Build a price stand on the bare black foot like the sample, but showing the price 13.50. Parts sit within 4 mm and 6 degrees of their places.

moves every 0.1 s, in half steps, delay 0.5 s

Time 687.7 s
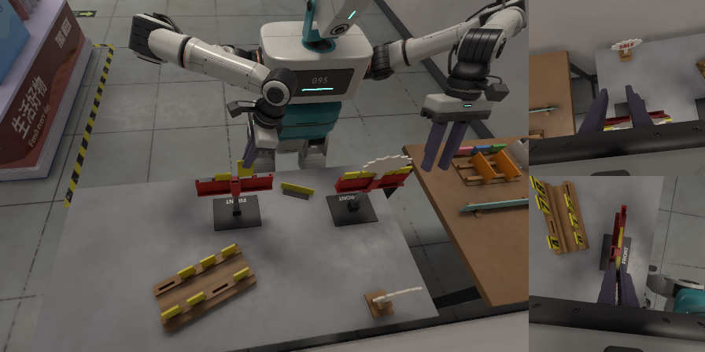C555 R493648364475597497486499599005e441579395 L608622347506591458401500486034e654573430

hold
R500512500
R500526500
R500536500
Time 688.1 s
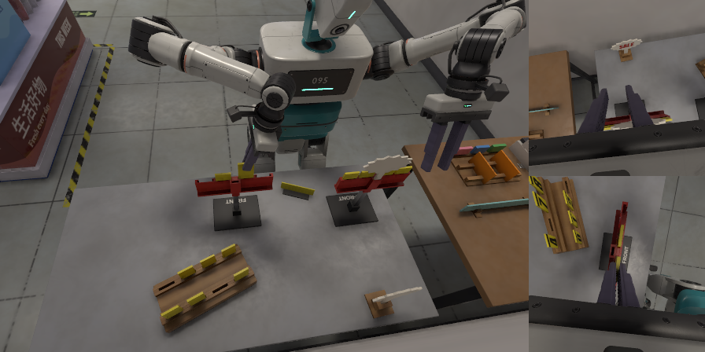C555 R493652364475597497485499599005e441580394 L608622347506591458401500486034e654573430

R500538500
R500532500
R500522500500500500519
R500514500
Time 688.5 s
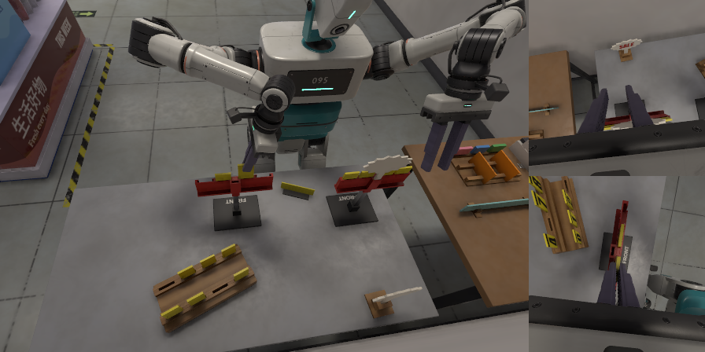C555 R493654364475597497485499599005e440580394 L608622347506591458401500486034e654573430

hold
hold
hold
hold
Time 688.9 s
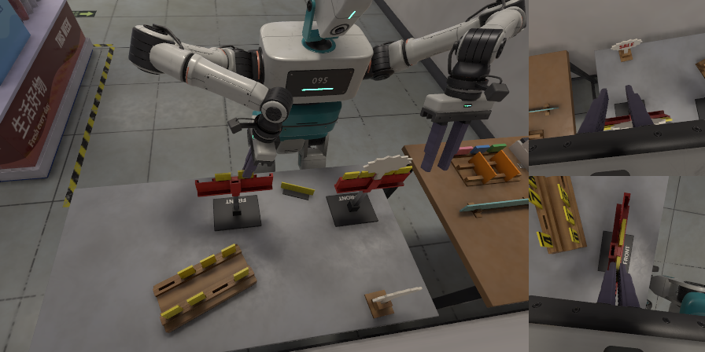C555 R493661364475597497485499599005e440583392 L608622347506591458401500486034e654573430

hold
hold
hold
hold
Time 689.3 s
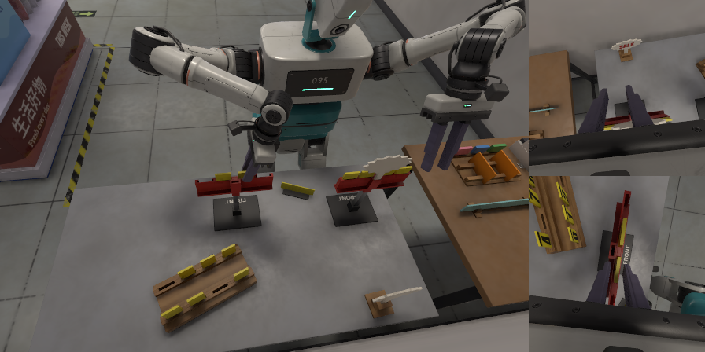C555 R493662364475597497485499599024e440583391 L608622347506591458401500486034e654573430

hold
hold
hold
hold
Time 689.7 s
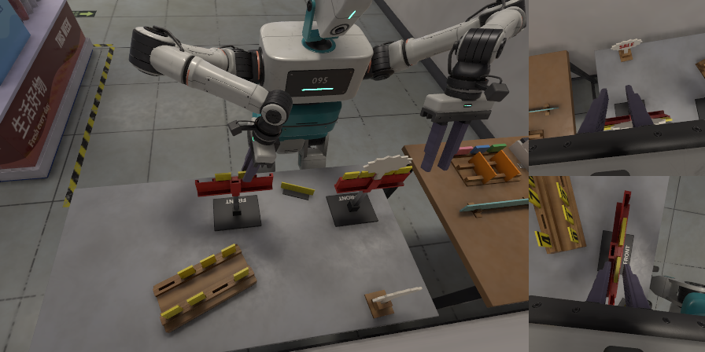C555 R493662364475597497485499599024e440583391 L608622347506591458401500486034e654573430

R506480502
R512458501500500500504
R514440495502498498500
R509438485502494496500
R491472457503488492500e492504505
R471516430507484489500
R458542419507484489500
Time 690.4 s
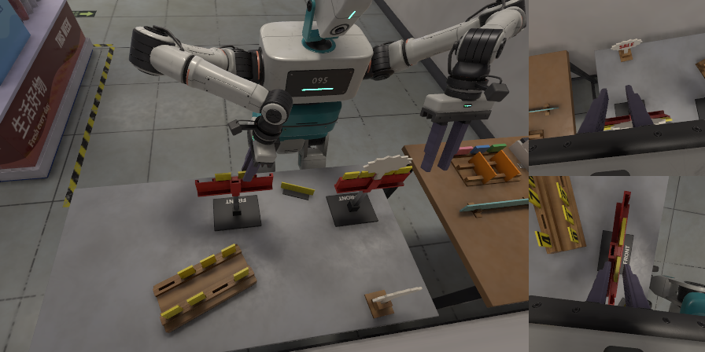C555 R494661364475597497485499599024e441583392 L608622347506591458401500486034e654573430

R454548419505486490500
R454552423503488490500
R457556427501488490500
R455560429501486492500
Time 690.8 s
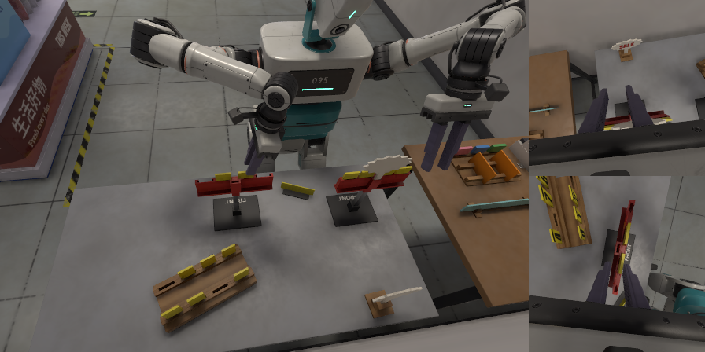C555 R495650360479598497480498598024e441581393 L608622347506591458401500486034e654573430

R455562429499486492500
R455564433497488492500
R455566435497488492500
R457568435497488490500e505534482
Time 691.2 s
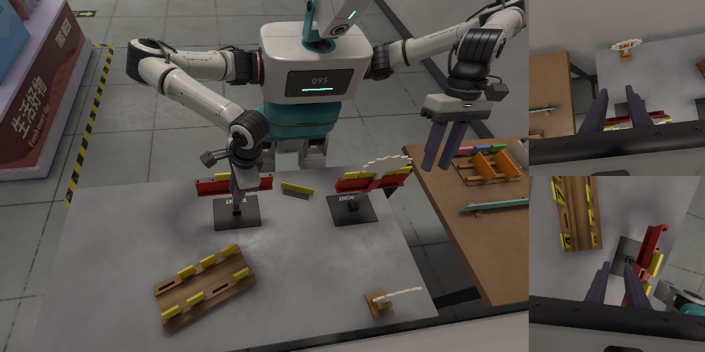C555 R485660342487599501470495595028e436591390 L608622347506591458401500486034e654573430

R459570439497488490500
R473572458498490494500
R486574477498494498500
R495562490
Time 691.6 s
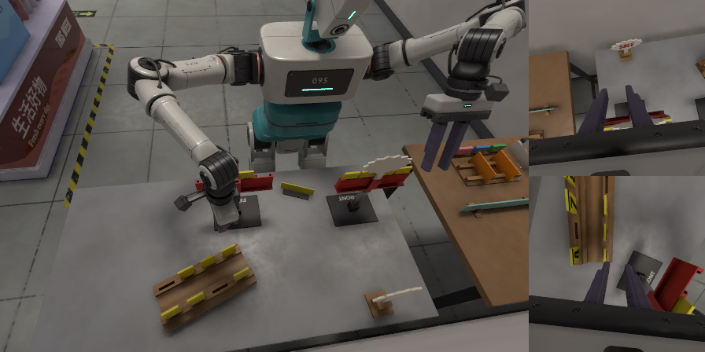C555 R475673327494600502460496592028e435600386 L608622347506591458401500486034e654573430

R500544496
R500522500498500498500
R500506500
hold
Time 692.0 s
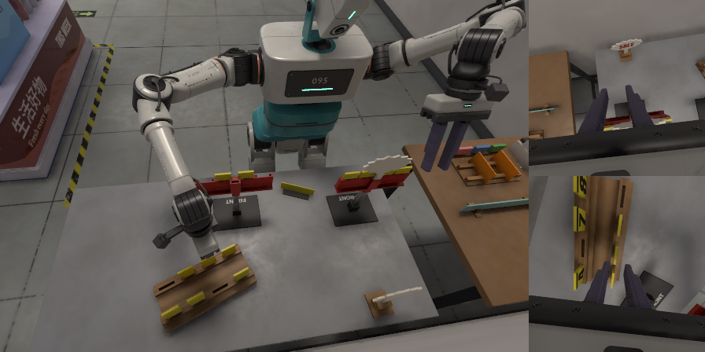C555 R467689315500600501452499588028e436608382 L608622347506591458401500486034e654573430

hold
R500518500500500502500
R498534502
R496540502
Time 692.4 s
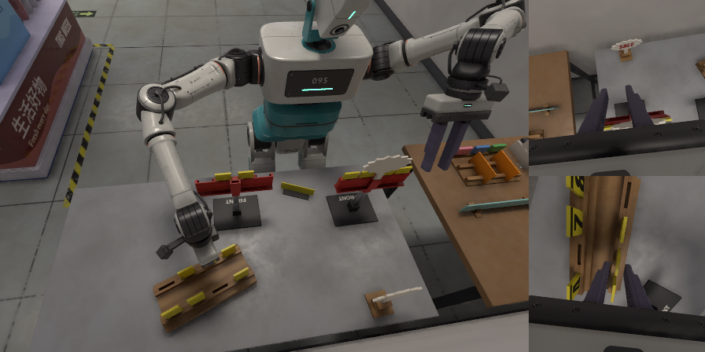C555 R466699314500600500451500587028e437612380 L608622347506591458401500486034e654573430

R498536500
R500522500
hold
hold
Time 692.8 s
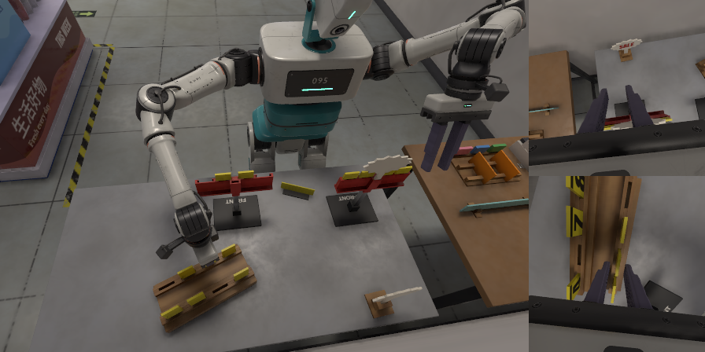C555 R466700314500600500451500587028e437613380 L608622347506591458401500486034e654573430

R500500500500502500472
R500500500
hold
hold
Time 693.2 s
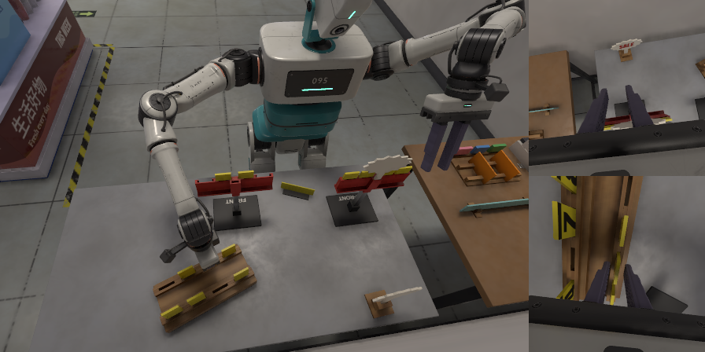C555 R466708314500600500451500587028e437616379 L608622347506591458401500486034e654573430

hold
hold
hold
hold
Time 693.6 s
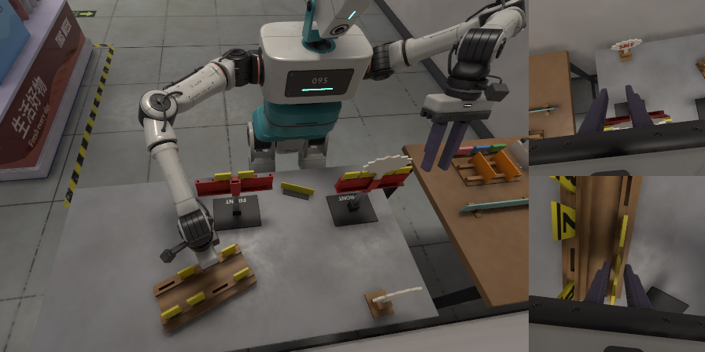C555 R466708314500600500452500588028e437616379 L608622347506591458401500486034e654573430

R500478500
R500454500
R500434504
R499420510500504502500e491458517
R503410520500510502500
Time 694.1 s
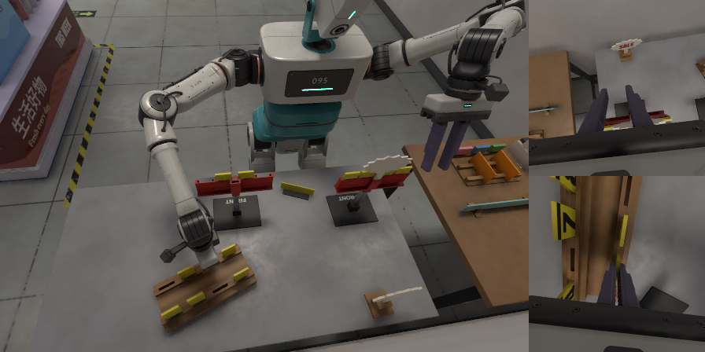C555 R466708314500600500452500588005e437616379 L608622347506591458401500486034e654573430

R512408533500514504500
R529416546502512502500
R544424555504510500500
R552432560504510500500
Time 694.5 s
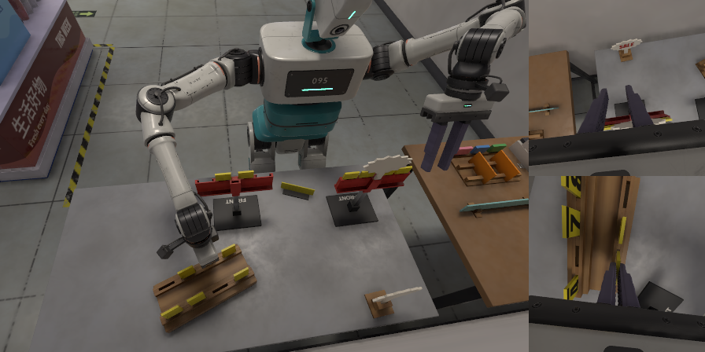C555 R466699314500600500452500588005e436612381 L608622347506591458401500486034e654573430

R557436562504510500500
R557438562504510498500
R557438562502510498500
R555438564502512498500e507464516
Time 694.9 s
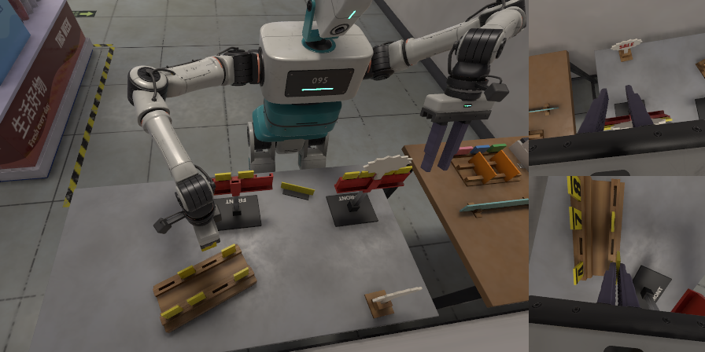C555 R469679321498600499460500591005e433603386 L608622347506591458401500486034e654573430

R555438566502512498500e511460515
R557442566500510500500
R557446568498510500500
R555448570498510498500
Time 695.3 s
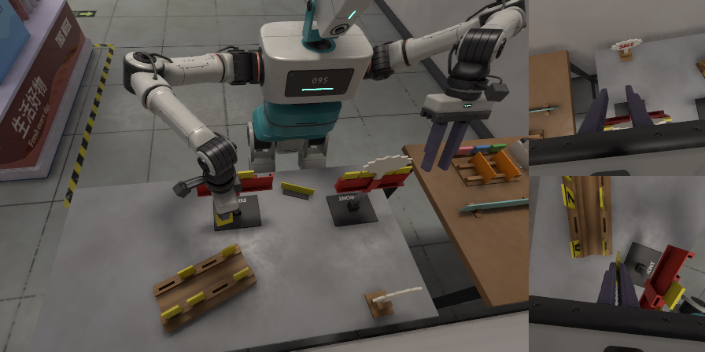C555 R481665334499600501467498594005e432597390 L608622347506591458401500486034e654573430

R553454570500512498500
R542484559502512500500
R531518542502508500500
R518536523
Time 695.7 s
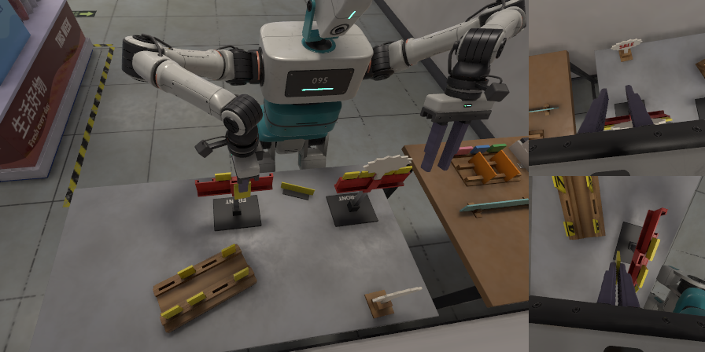C555 R493651349499600501475499597005e434588394 L608622347506591458401500486034e654573430

R505536508
R500522500
hold
hold
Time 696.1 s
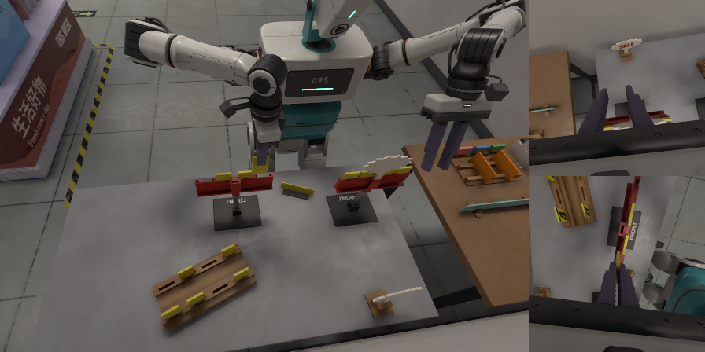C555 R504642364499600499484501599005e437582396 L608622347506591458401500486034e654573430

hold
R502506496500502498500
R502514494
R502518496
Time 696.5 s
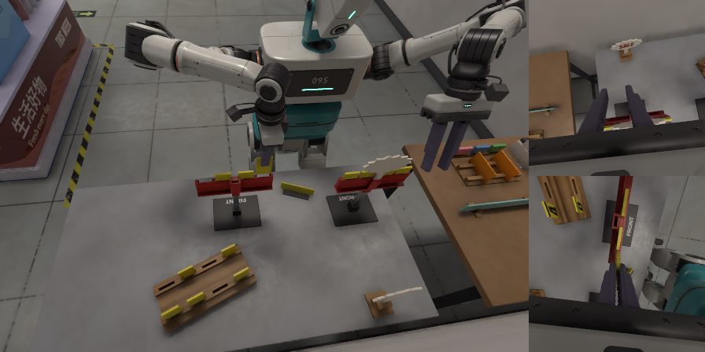C555 R506649367500600500485500599005e437583395 L608622347506591458401500486034e654573430

R500516498
R500508500
hold
hold
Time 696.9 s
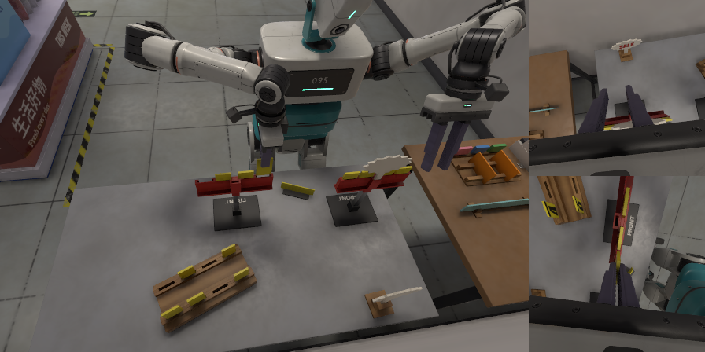C555 R506650366500600500486500599005e437583395 L608622347506591458401500486034e654573430

hold
R500514500
R500528500e500502498
R500536500
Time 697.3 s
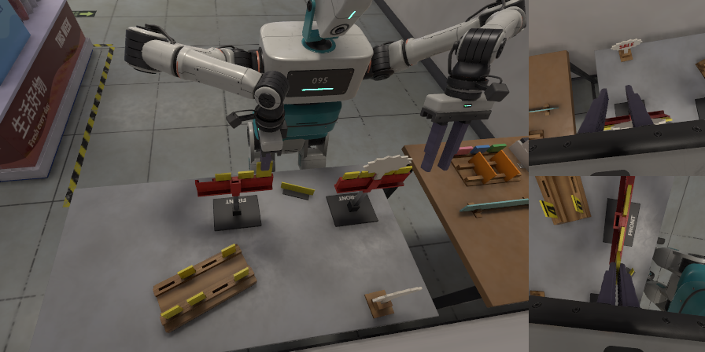C555 R506653366500600500486500599005e436584394 L608622347506591458401500486034e654573430

R500536500
R500532500
R500522500500500500519
R500512500
